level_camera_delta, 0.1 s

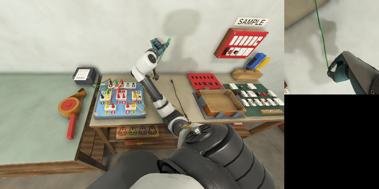R 146 275 597, 78 -26 57, -46 38 80, 0, tips 15 38 124, 17 54 125, 6 44 68, -10 41 61, -21 40 54. Base. Head -38 46. Camera 578, 4 77 64, 100 -5 0

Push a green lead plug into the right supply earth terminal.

R542491452493517486500t500503499i500497499m500500500r500500500l500500500 B500500500
